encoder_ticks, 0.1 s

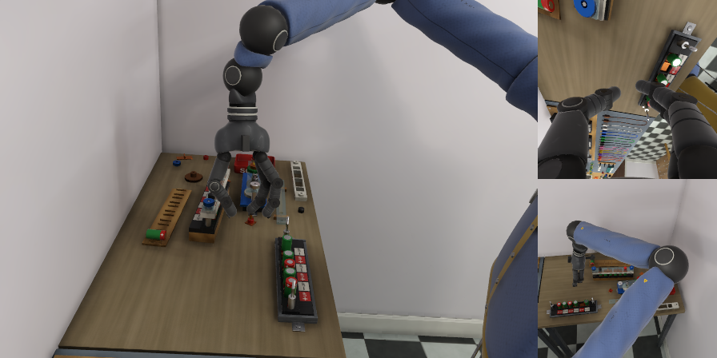R joints 114 22 -110 109 -61 28 -40, 658 51 154, -17 20 -96, -77 -64 1, 36, tips 0 -22 177, 15 23 178, -15 50 178. Torso joints 591. Base. Camera 265 726 611, 40 -80 -45, -87 -48 8
3351,2301,798,3286,1352,2371,1596,36,0,-22,177,15,23,178,-15,50,178,591,0,0,2048

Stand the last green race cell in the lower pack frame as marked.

3396,2247,753,3207,1341,2401,1370,36,0,-22,177,15,22,178,-15,50,178,590,0,0,2048
